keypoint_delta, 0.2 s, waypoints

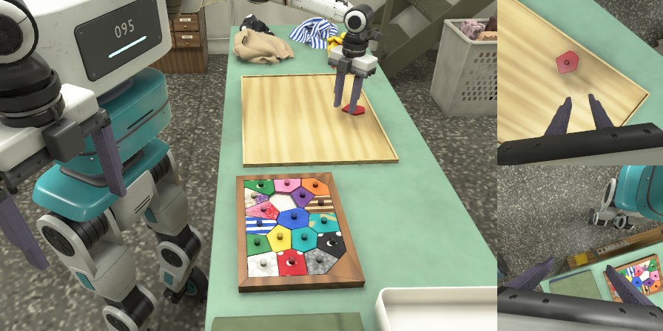R -229 376 347, 0 100 0, 46 0 89, 128. L 278 608 1011, 0 100 -1, 68 0 -73, 42. Base. Camera 687, -1 64 77, 100 2 0

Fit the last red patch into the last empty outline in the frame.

R500500500 L529501543504500503499500498 B500500500
